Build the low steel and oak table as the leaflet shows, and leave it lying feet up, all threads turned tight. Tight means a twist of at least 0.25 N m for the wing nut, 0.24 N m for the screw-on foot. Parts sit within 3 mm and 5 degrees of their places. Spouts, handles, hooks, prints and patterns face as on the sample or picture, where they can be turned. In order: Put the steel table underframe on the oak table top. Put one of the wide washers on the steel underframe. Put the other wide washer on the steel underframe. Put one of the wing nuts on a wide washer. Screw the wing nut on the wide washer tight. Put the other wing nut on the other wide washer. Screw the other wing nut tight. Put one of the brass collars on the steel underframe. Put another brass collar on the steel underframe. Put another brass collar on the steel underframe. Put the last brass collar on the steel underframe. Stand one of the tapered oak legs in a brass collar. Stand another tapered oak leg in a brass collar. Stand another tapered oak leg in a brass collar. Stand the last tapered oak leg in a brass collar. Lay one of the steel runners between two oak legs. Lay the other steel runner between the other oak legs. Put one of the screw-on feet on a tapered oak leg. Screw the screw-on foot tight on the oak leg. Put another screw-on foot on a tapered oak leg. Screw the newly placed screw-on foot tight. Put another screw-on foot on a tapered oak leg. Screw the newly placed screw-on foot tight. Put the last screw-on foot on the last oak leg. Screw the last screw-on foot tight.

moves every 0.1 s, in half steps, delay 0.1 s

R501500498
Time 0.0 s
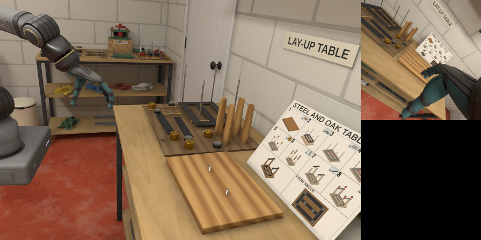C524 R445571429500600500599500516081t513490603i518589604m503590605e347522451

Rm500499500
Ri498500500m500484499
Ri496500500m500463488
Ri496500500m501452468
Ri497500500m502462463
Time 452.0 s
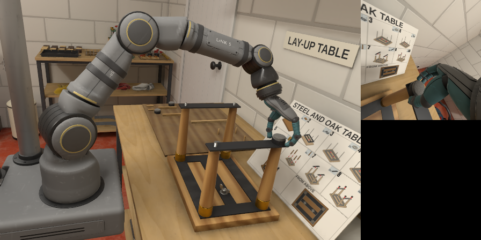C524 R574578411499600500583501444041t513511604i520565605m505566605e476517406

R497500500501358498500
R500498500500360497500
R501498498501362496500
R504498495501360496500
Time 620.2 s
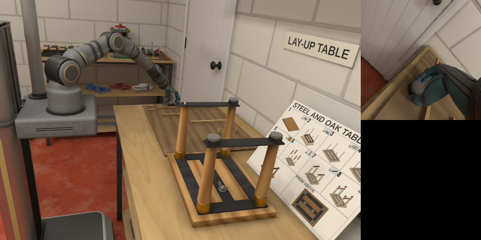C524 R501636619503600501596497528031t512516605i520559606m505558606e430549559

Rt501516496i499494498m500493497
Rt502523494i499491497m500491496
Rt502521495
Ri499490498m499490497
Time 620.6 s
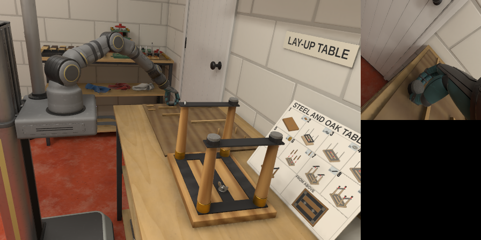C524 R501636619503600501596497528028t513518604i520559605m506558605e430549559

hold
hold
hold
R501480498
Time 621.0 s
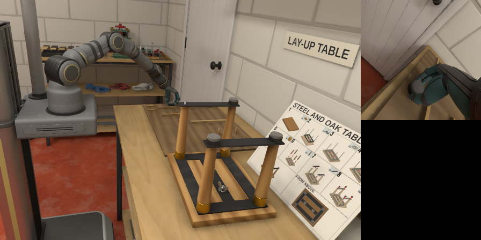C524 R501636619503600501596497528027t513518604i520559605m505558605e430549559

R501460498
R504434501500498500500
R505414497500496500500
R511400475500494500500
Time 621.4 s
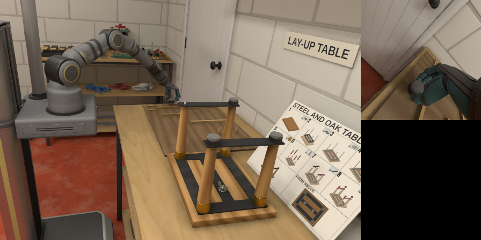C524 R501628620503600501596497528027t513518604i520559605m505558605e430544557

R514394446500492500500
R515402414500490500500
R515412389500490500500
R512424374500490500500
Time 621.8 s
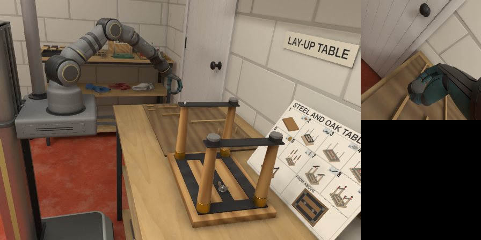C524 R503613609503600501594497533027t513518604i520559605m505558605e429531547

R510430367499490502500t501520494
R510436364499490502500
R511438363499490502500
R511440360500490500500
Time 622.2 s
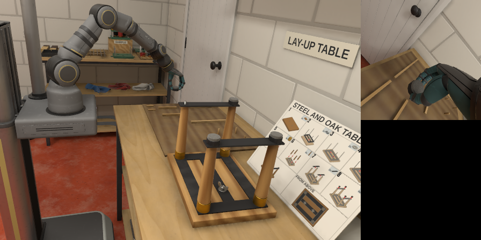C524 R505602588503600501593497538027t513519604i520559605m505558605e427519532

R511440360500490500500
R509442359500490500500
R509444362499490502500
R511446360499490502500
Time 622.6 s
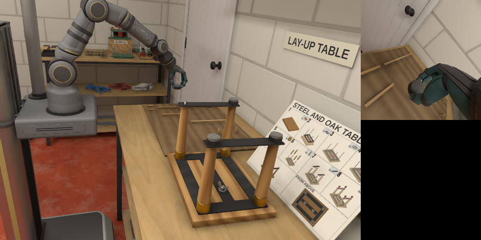C524 R507593567503600502590497543027t513519604i520559605m505558605e422512517

R511446360499490502500
R510446357500490500500
R510446357500490500500
R510448357500490500500
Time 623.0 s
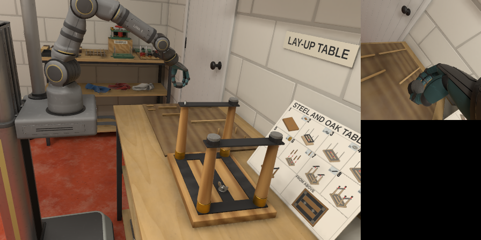C524 R508585545502600501588497547027t513519604i520559605m505558605e417509507

R510448357500490500500
R510448357500490500500
R510450357500488500500t500519495i498489497
R510450357498488499500e497504461
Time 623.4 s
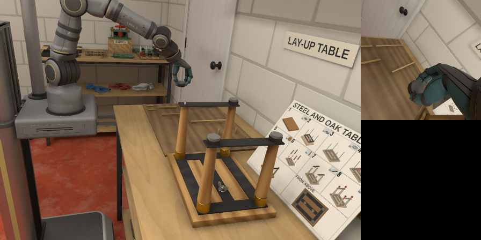C524 R510577523502600502585497552027t513519604i520559605m505558605e413508502

R510452357498488499500
R509454356500490500500
R509456356500490500500
R507460355499490502500
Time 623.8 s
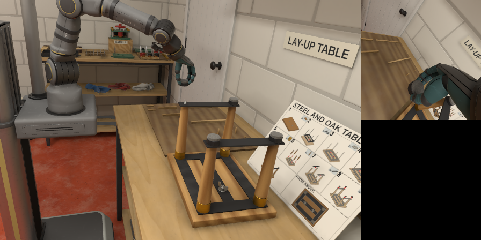C524 R511569501503600502582497557027t512518604i519559605m505558605e414510495

R508464357499490502500
R507476365499490502500
R505488379500492500500
R502504408500494500500
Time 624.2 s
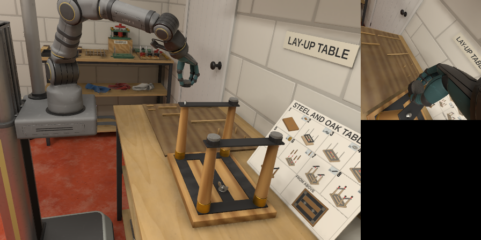C524 R512565479502600501579498562027t511518604i519559605m505558605e419515485

R501516440500494500500
R500518469
hold
hold
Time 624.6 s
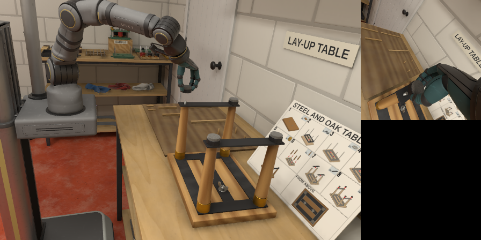C524 R512567472502600502577497564027t511518604i519559605m505558605e421517481

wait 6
R500500503
hold
hold
Rt502520495
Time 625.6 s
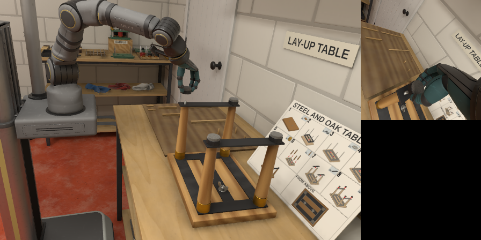C524 R512567472502600502577497564027t511518604i519559605m505558605e421517481

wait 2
R502514501
R502530501
R503540500
R503540500
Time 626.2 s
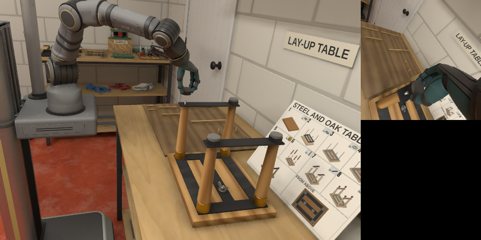C524 R513570472502600502577497564027t512518604i519559605m505558605e421518481

R502536501
R502530501
hold
hold
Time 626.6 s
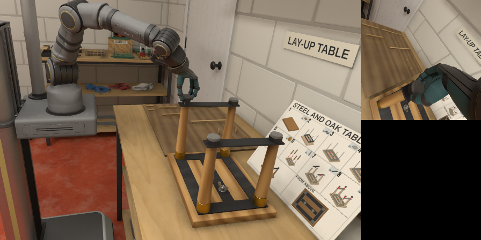C524 R513576472502600502577498564028t511518604i519559605m505558605e422518480

hold
hold
R502502501502516501500t503518496i499491498m501492497
R502502501502538501500t503516496i499492498
R502502501500578503500t503515497i499493499m500493498
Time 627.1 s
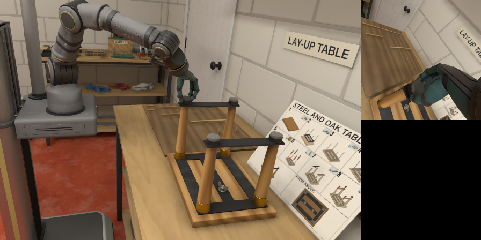C524 R513576472502600502579497561028t511518604i520558605m505558605e421517481

R500502503499614502500t503514497m500494498
R499502502499630502500i499494499
R499502502497632500500t503514497
R500502503500628500500t503513498m500494498
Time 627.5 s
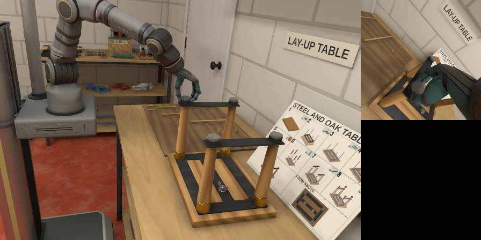C524 R513576472500600500600500509028t511517604i519559605m505558605e415510494

R500502503500626500500e503490571
R502502501500626497500t504515497i499492498m500492497
R502502501498634499500
R503502503496646499500t504514497
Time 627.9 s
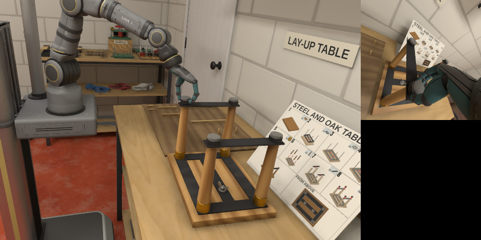C524 R512576472500600501583501445028t511518604i520559605m506559605e417509504

R504500501496658499500t504515496e593542545
R504500501494664500500t504516496i499491498m499491498
R503500503496666502500t504518496
R503500503497664500500t504517496i499492498m500492498
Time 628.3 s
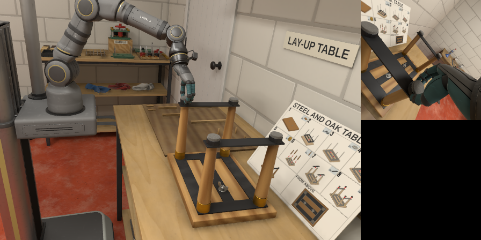C524 R512576471500600501516501401028t511517604i519558605m505557605e432517509

R502502504497628500500t502508499i500497500m500497499
Rt501500500i500501500m501500500
R503502503499528502500t501499500i500501500m500501499
R503502503502494501500t501498500i500502500m500501499
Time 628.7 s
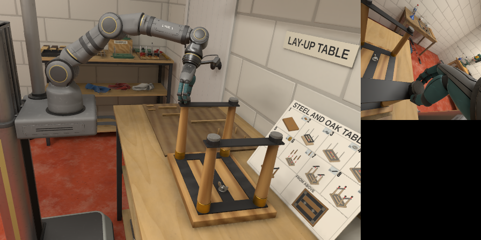C524 R512576472500600500453500412030t510517604i520559605m505559606e445529510

R502500501502454501500t501498500i500502500m500502499
R502500501500412500500t501496500i500504500m500503500
R500500500500378500500t501497500i500505500m500506500
R499500502500360500500t501498500m500506500
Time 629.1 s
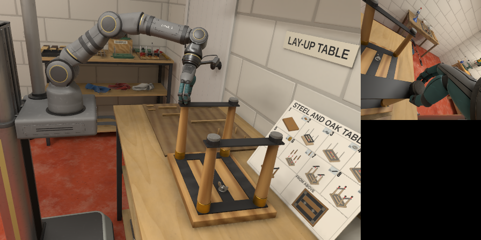C524 R513577472500600500478500403036t511514604i520563605m505562605e437521511

R499500502500352500500m500504500
R500500503500350500500t501500500m500501500
R499500502501354498500
R499498502500360497500m500499500e434476455
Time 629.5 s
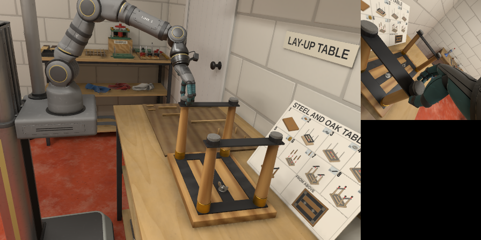C524 R513577472499600501554502416041t512513604i520566605m505567605e421511507

R501498498500368497500
R501496496498374496500e473498438
R504496495500376497500
R504496495501370496500
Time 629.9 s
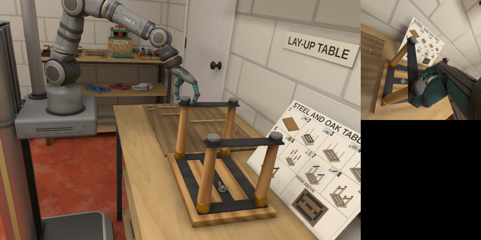C524 R512577472498600500596502472041t512513604i520566605m505566605e415509498

R505494497504362495500
R504494498505354497500
R504494498505350497500t500502500i500498500m500498500
R504494498505350497500t500505500i500495500m500496500
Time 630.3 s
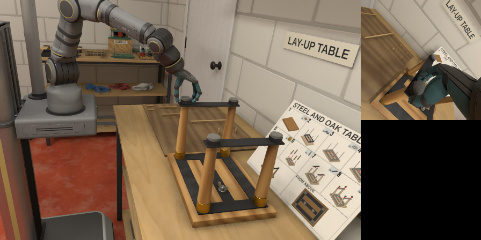C524 R512577472498600498590502544041t512513604i520566605m505566605e421516484

R501498496504354498500m500496500
R500500497504392498500t500505500i500495500m500496500
R500502497503444500500t500499500i500495500m500496500
R500502500502518501500t499499500m500496501
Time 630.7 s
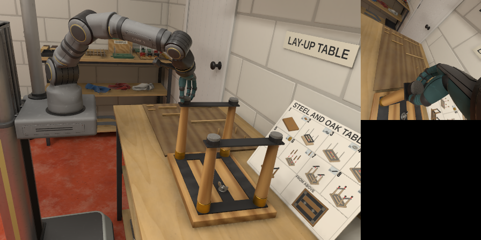C524 R513576472501600500539500592033t513516605i520561605m505562605e433530475

R499500502502580501500t500510498i500496499m500497499
R497500500500624500500t501523494i499491497m500493497
R497500500500644500500t504534488i498486495m500488494
R497500500500652500500t505532489i498486496m500489496
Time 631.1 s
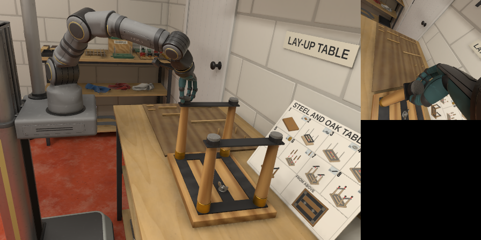C524 R513577472500600500571500571028t511517604i520558605m505558604e423518482

R499500502500654500500t506532489i498485496m499488496
R499500502500648500500t507530490
R500500503500640497500t507527491i498486496m499489496
R500500503500634497500t507523493i498488497m500491497e499486582
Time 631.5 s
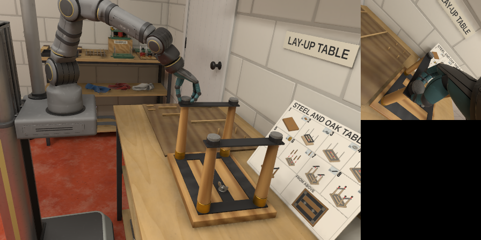C524 R512577472498600500600502497027t510519604i520559605m505558604e416510497

R502500504498632496500t506518495i499490498m500493498
R503500503498636496500t505514497i499491498m501495499
R503500503497644497500t504512497i499492498m501495499
R506498502496650499500i499490498m500494499e582538551
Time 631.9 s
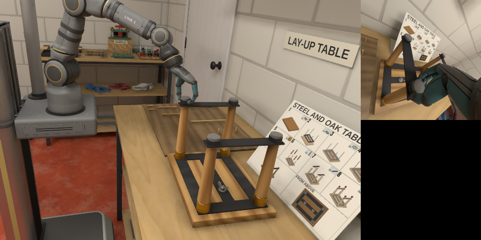C524 R512577472499600502574502433028t512519604i520560605m505559604e419510506

R506498502494654500500t504514497
R506498502494656500500t504519495i498488497m500492497
R505498504494656500500t505522494m500492497
R505500504494642500500t503515497i499493499m500495499
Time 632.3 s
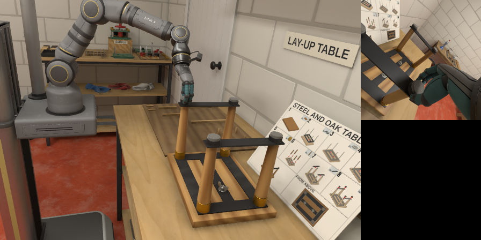C524 R512577471500600502501502400028t512517604i520558605m505558604e436520512

R505500504497598500500t501504500i500499500m500499500
R503500503499548502500t501499500i501501500m500501500
R503500503500508500500t502498500i501501500m500501500
R503500503500474500500t502498500i500502500m500501500
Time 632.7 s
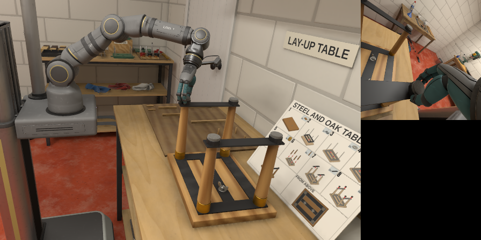C524 R512577472500600500453500412031t510516604i520560605m505560605e446530511

R502500501500432500500t501497500i500503500m500502500
R502500501500394500500t501497500i500505500m500505500
R500500500500368500500m500506500
R499500502500354500500m501504500
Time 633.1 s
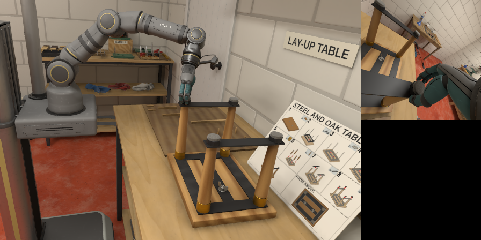C524 R513577472500600501487501401038t512513604i520564605m505563605e435519513

R499500502500350500500
R499500502498352499500
R500500503500358497500
R500498500500364497500e444480445
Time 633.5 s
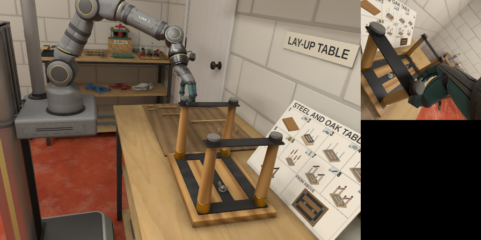C524 R513577472499600501562502421041t513512604i520565605m506566605e420510507

R501498498500368497500e464492433
R502496494500370497500
R504494495501366496500
R505494497501360496500
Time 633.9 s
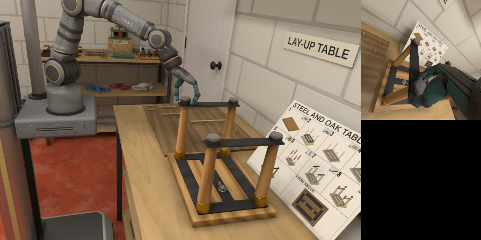C524 R512578472497600499598502481041t513512604i520565605m506566605e416510497

R506494500504354495500e539548397
R506494500505350497500t500501500i500499500
R504494498505348497500t500506500i500495500m500495500
R501496496507348498500
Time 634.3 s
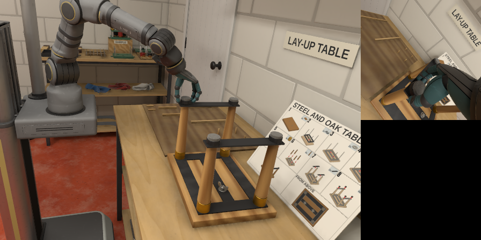C524 R513577472499600498583502556040t513513604i520565605m506566605e423518482

R498500496504378498500i500495500m500495500
R497502497503422500500t500499500i500496500m500495500
Rt499504499i499498499m500499499
Rt500515497i499493498m500495498
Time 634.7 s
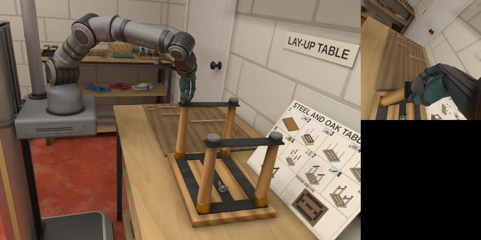C524 R513577472501600500535500594032t514515605i520560606m506560605e434530475

Rt502527492i498488497m499490496
R500500500t503531489i498485496m499487495
Rt503525492i499486496m499489496
Rt502520494i499488497m500490497
